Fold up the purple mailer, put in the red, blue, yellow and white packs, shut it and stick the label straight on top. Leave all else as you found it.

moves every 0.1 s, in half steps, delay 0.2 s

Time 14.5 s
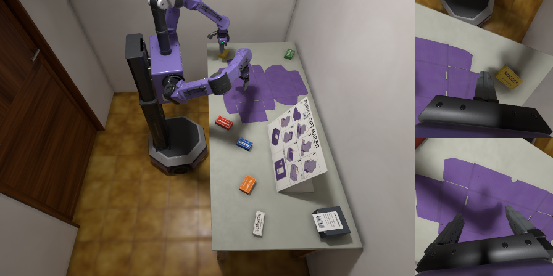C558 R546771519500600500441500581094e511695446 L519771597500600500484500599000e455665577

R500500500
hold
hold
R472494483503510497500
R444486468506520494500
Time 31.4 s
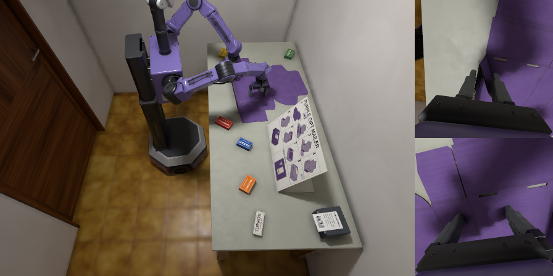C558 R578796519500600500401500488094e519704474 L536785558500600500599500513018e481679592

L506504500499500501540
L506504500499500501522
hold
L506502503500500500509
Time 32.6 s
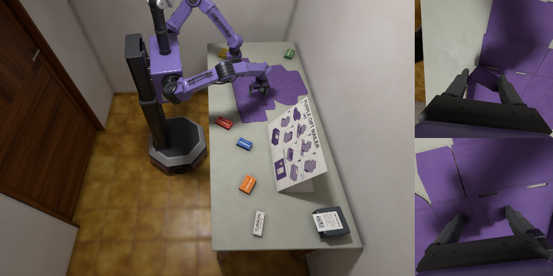C558 R578796519500600500401500488094e519704474 L538777570500600500599500513051e476676600

L556492529500458503475
L561500529500454500500
L563500530500452500500
L560500530500452500500
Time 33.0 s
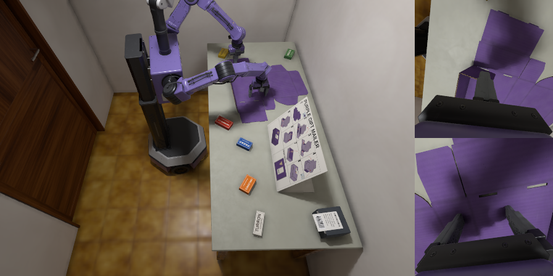C558 R578796519500600500401500488094e519703474 L546773575500600500594500534000e477677599

L561500529500452500500
L561502529500454500500
L563502530500454500500
L563502530500454500500
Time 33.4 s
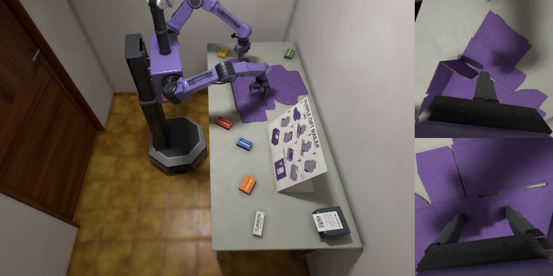C558 R578796519500600500401500488094e519703474 L554772580500600500583500556000e482681597

L561504532500452500500
L558508532500452500500
L556516535500452500500
L554524536500452500500
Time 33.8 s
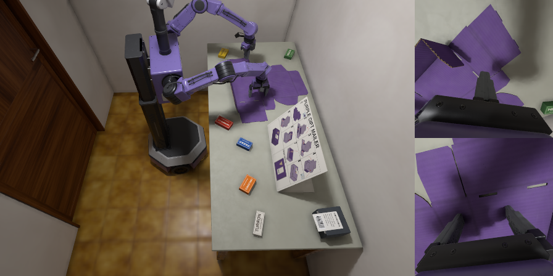C558 R578796519500600500401500488094e519703474 L565772586500600500561501579000e488687595

L551532539500452500500
L550538540501454499500
L547542540503454500500
L547546540501454499500
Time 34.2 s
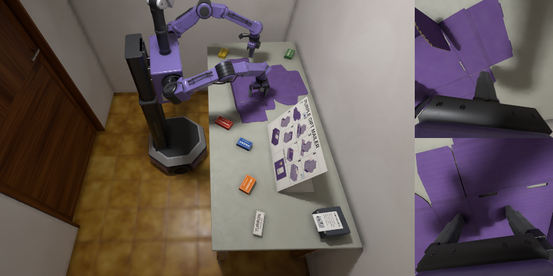C558 R578796519500600500401500488094e519703474 L572776591500600499539501592000e495696595

L541550538500456500500
L537556533500458500500
L529562525500464500500
L521568515500470500500
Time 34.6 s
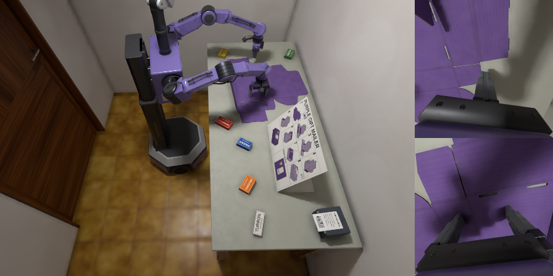C558 R578796519500600500401500488094e519703474 L580784599500600500510500599000e500707596

L514564503500480500500
L510554493
L507536484
L505520480
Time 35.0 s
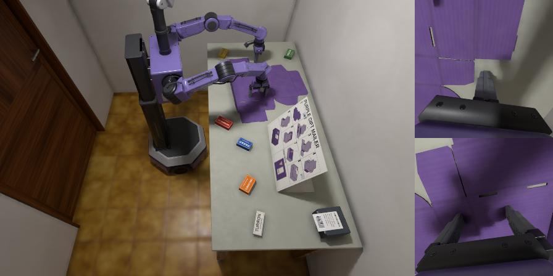C558 R578796519500600500401500488094e519703474 L582793600499600500496500600000e503716595

L507510479
L507506479
hold
hold
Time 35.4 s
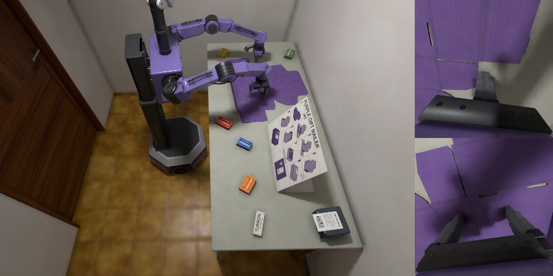C558 R578796519500600500401500488094e519704474 L583797597500600500496500600000e503717594

hold
R499532501 L507504490
L508504491499502499500
L508502491500502486500
L508498491501500473500
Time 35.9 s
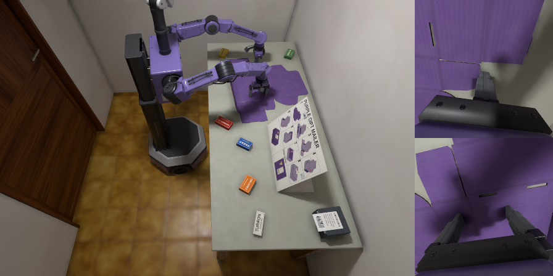C558 R578796519500600500401500488094e519704474 L583797597500600501495499600000e503717593

L508496491502498463500
L507494490502496460500
L506494489500492463500
R497532503500496500500 L503494489497486469500
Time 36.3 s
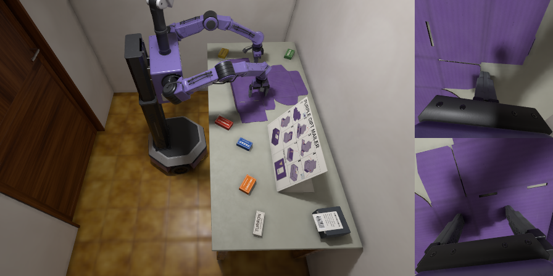C558 R578796519500600500401500488094e519704474 L583796597515599503494498600000e499704592

L501492490488480478500
L501488493480478486500
L501480490473486493500
L504470484470498496500
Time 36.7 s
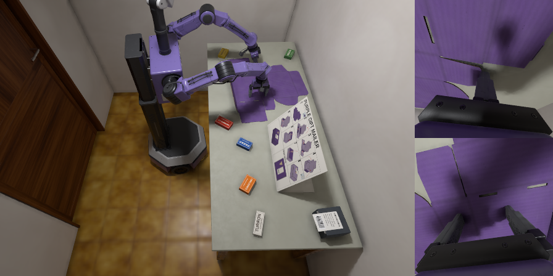C558 R578796519500600500401500488094e519704474 L583794596533594503485502599000e495696591

L507462476472506498500
L508456466472510498500
R499532501 L509454453473510499500
R497532500500498500500 L511456440475510497500
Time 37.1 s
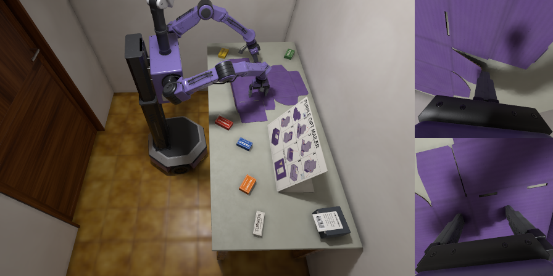C558 R578796519500600500401500488094e519704474 L583788594536593489483518597000e493693599

L512464428479508499500
L515474419484506499500
L514490414492506503500
L513506412496504507500
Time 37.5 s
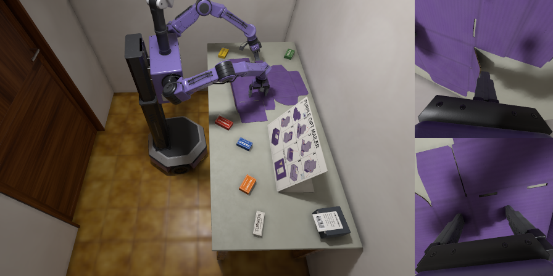C558 R578796519500600500401500488094e519704474 L585780583536590474488532594000e491692602

L514524416503504511500
L515538425510502513500
L513550435517502514500
L512556448523502514500
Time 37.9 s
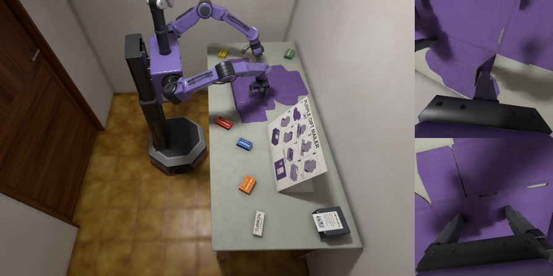C558 R578796519500600500401500488094e519704474 L586781570532591473489532594000e495696593

L509552465517502511500
L507546479
L506534489
L506524494501500501500
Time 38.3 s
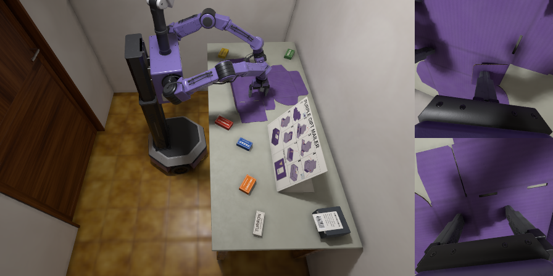C558 R578796519500600500401500488094e519703474 L587789561525595483488520597000e499704583

hold
L504504501501500501500
L503482511507502513500
R497526500 L502456524512504525500
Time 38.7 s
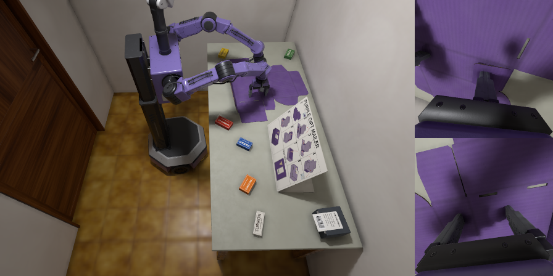C558 R578796519500600500401500488094e519704474 L587792560524596484488519597000e500705582

R497490500 L499440544510504527500
R497448500 L497440561505502524500
R494410497 L491454581500502520500
R487386493501500499460 L486462584499500516540
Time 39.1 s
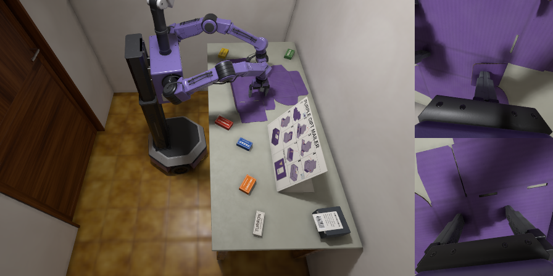C558 R578795519500600500401500487094e518702473 L587785565512599489488513598000e501708584

R470400485500500500460e468442464 L477462547503500508540
R456422474500500500460e463442455 L470456496506500500540
R434448458500500500461 L458460445510500493540
R416468446 L448472416514500489540
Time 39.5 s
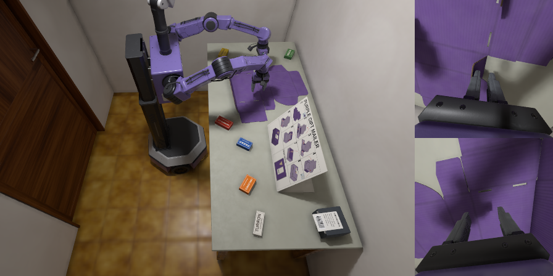C558 R575778518501600500401501487040e513691468 L585778576504599489487512598043e500705588

R400482439 L439492410515498487521e448420441
R395494436 L439510413514498486500e454438453
R390500435 L448530424511498489500e467460471
R389502434 L458550437510500490500e484484482
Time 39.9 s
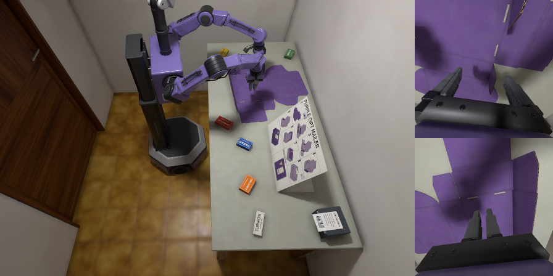C558 R559772508502600500401502487015e502681457 L575774561512599498487504599094e491691579

R389500434 L473574457e508512497
R390502435 L483592475e523532508
R396512441 L493590490e530540515
R406522445 L497574497e526536511
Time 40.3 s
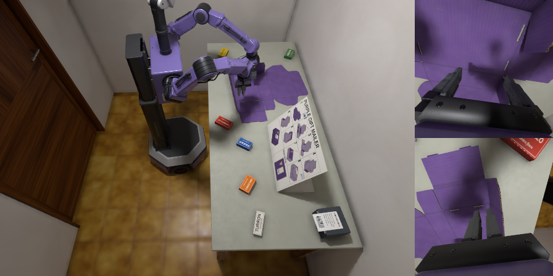C558 R542772498502600501401502487015e489674444 L569783553517599502487500599094e491691577

R420538453 L500550500e517524505
R439556463 L500532500e510516498
R460576475 L500522500e506510497
R480586489 L500522500e506510497
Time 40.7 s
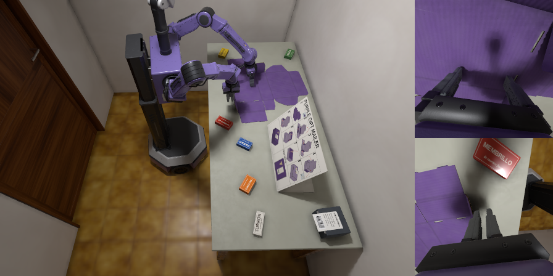C558 R527777489501600501401501487015e481673437 L569795552516599502487500599094e494696578

R494566497 L500522500500500500500e506510497
R500536500
hold
hold
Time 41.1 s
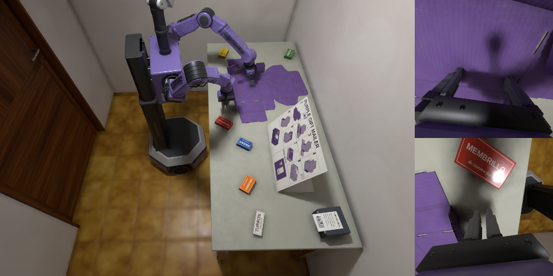C558 R523789486501600500401501487015e487675440 L569795552517598502487500599094e495696578

hold
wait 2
R506502500
R508502500
hold
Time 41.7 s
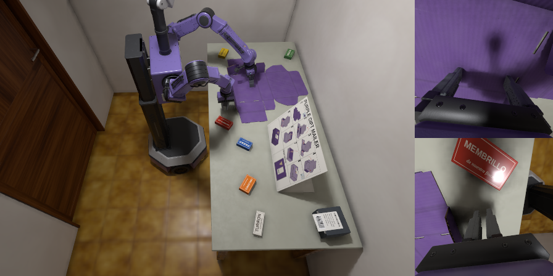C558 R523790486501600500401501487015e487675440 L569795552517598502487500599094e495696578

R507502501
hold
hold
R544504498501502487500 L500526500
R583504495502502472510 L500530500
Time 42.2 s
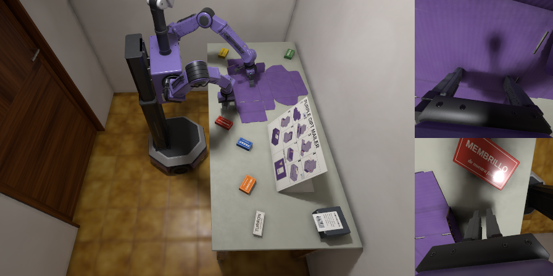C558 R524790486501600500401501487015e487675440 L569795552517598502487500599094e495696578

R609506497504502462500e512492534 L500532500
R608508504505500463535
R584508517503500480500
R557502530500500500540
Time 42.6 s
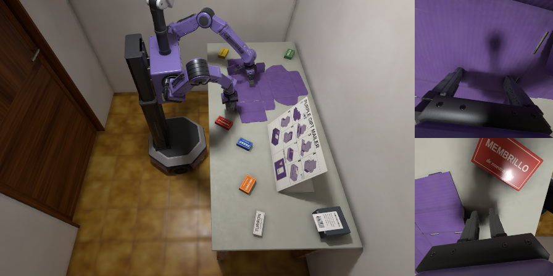C558 R536790486516599501402516488040e490674445 L569795552518598502487500599094e495696578

R528492549497500523500
R508480566496500535500
R497474583498500534500
R493474596499500527500
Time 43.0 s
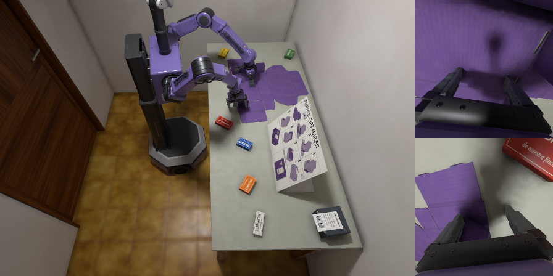C558 R544790491515599501402515488094e496678447 L569795552518598502487500599094e495696578

R487484594499500516500
R483494581500500508460
R491500555500500503460
R505502532501498501460
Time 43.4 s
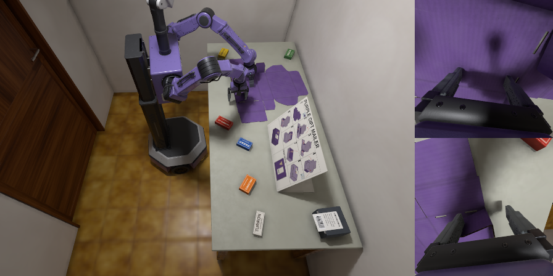C558 R541785508500600500401500489092e501679456 L569795552518598502487500599094e495696578

R513504518501500501460
R516504515501500501460
R511504511500500500485
hold
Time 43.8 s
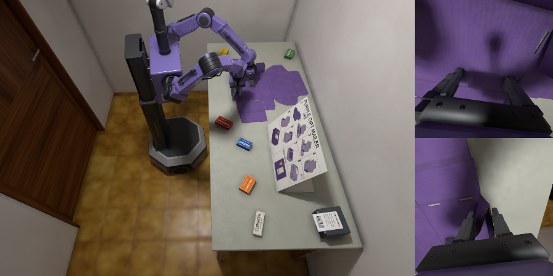C558 R542785512500600500401500489014e502680459 L569795552518598502487500599094e495696578

hold
R507504510500498500540
R506504508500498500540
R507504504500500500528
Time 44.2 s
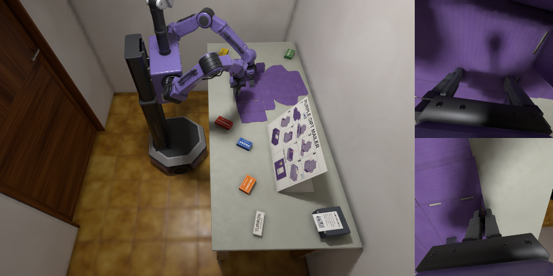C558 R542785513500600500401500489028e502680460 L569795552518598502487500599094e495696578

hold
R508502497501500501511
R517500483
R526498467
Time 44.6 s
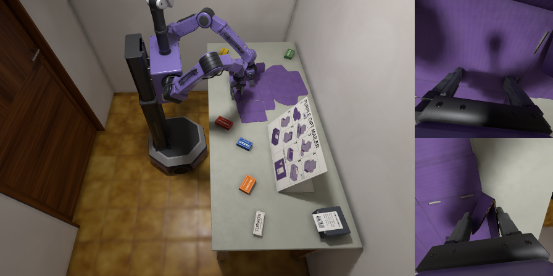C558 R542785513501600500401501489066e502680460 L569795552518598502487500599094e495697578

R530490449
R528478440e487500448 L501532499
R521452447e474490447 L500532500
R516434460499502501460e467484457
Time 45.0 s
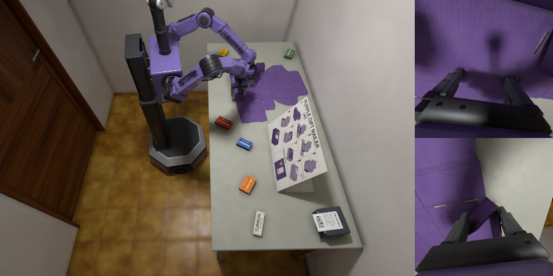C558 R545783508500600501401500488066e501680454 L569795552518598502487500599094e495697578

R531442474499516501460e477486480
R549466481499532501460e494496503
R562490485499542501473
R569500486499546501500
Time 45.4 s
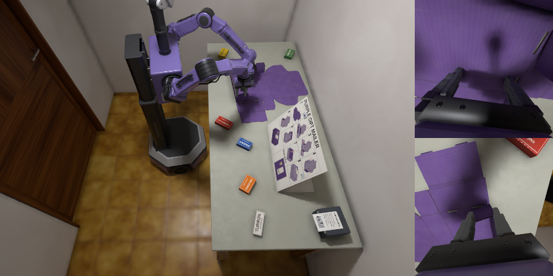C558 R550773500500600500400500496017e498678449 L569795552518598502487500599094e495697578

R569502486500548500500
R569502486500548500500
R568502485500548500500
R568502485500546500500
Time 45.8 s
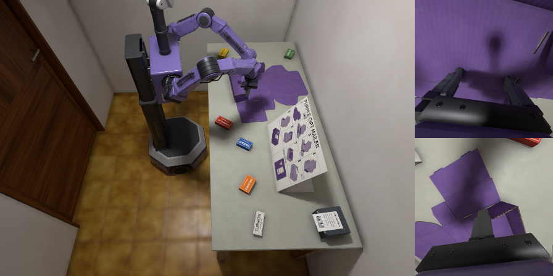C558 R560772498500600500403500524000e501680453 L569795552518598502487500599094e495697578

R568502485500546500500
R568502485500548500500
R568504485500548500500
R566508484500548500500
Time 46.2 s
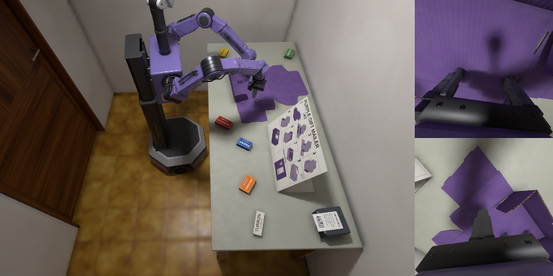C558 R570772495500600500412500547000e505683458 L569795552518598502487500599094e495697578

R565516482500546500500
R563524478499546499500
R560532475499548499500
R558540472500548500500
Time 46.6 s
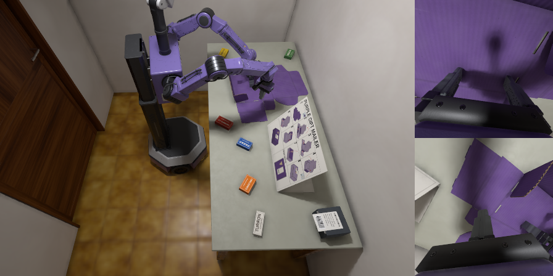C558 R580773492500600501429499570000e510688462 L569795552518598502487500599094e495697578

R556544471500548500500
R556548471500546500500
R551550474500544500500
R545556477500542500500
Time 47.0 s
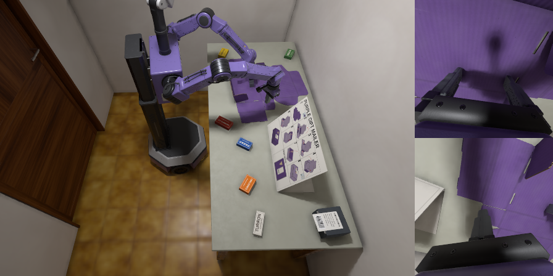C558 R591780487500600500454500589000e516696465 L569795552518598502487500599094e495697578

R535562484500536500500
R525568488500530500500
R516564501499520499500
R507556510
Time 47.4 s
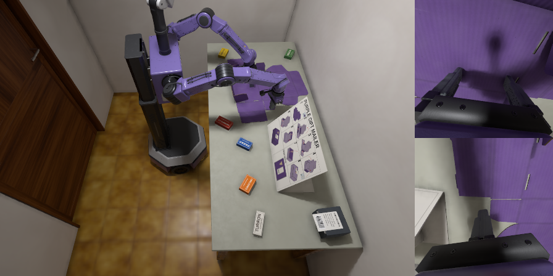C558 R596788484500600500474500596000e520706467 L569795552518598502487500599094e495697578

R503538517
R502522518500500500500
R503512520
R503508520
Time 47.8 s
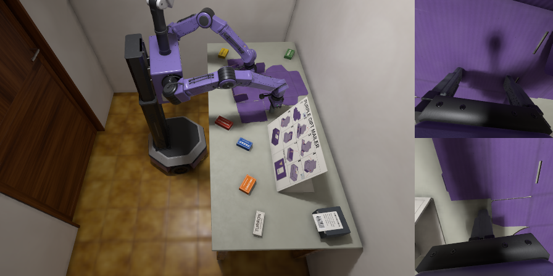C558 R597796485500600500480500598000e522709469 L569795552518598502487500599094e495697578

R503506514
hold
R503506511
hold
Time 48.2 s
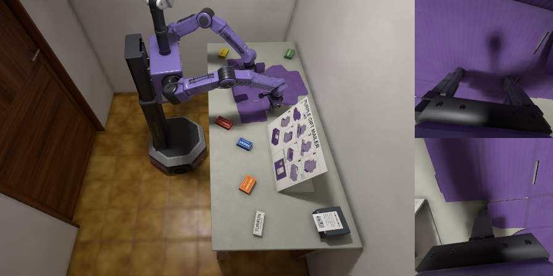C558 R596796487501600499480501598000e521709470 L569795552518598502487500599094e495697578

hold
L500532497
R504504510503498500500 L501532496499502501500
R504502510504498487500
R504498510505498474500
R506496511507500465500
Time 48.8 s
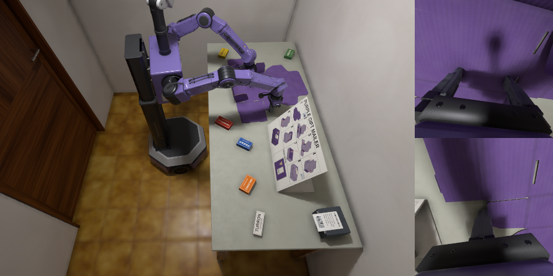C558 R596796487501600499480501598000e521708470 L569795552518598502487500599094e495697578

R503496511508502463500e467434488
R502496513511508466500
R500494511514516472500
R500492511518520481500
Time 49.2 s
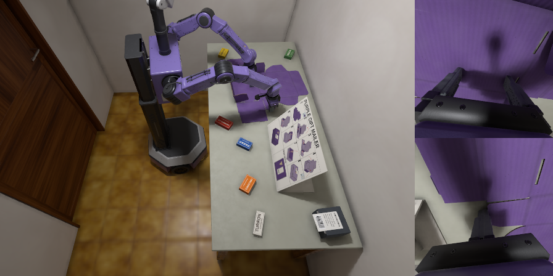C558 R597795487525597502483503599000e516697469 L569795552518598502487500599094e495697578

R499488510524522493500
R499480510527514501500
R499472516528502505500
R499462524528494505500
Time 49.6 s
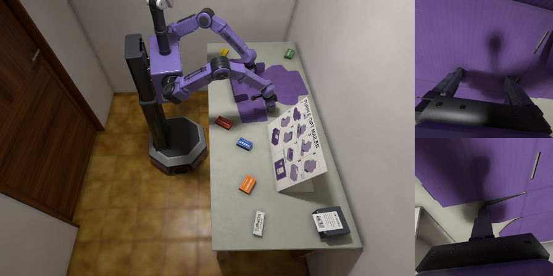C558 R597792488534594509495492600000e513692466 L569795552517598502487500599094e495697578

R498456534528490505500
R498454548527490504500
R497456561526490505500 L500532500
R494466575521492504500
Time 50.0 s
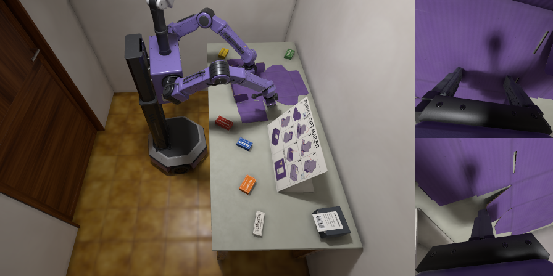C558 R596785492531592525491476597000e511691456 L569795552518598502487500599094e495697578

R494476584516494504500 L500532500499500501500
R493490588509494506500
R494506589502494507500
R495524585494496509500
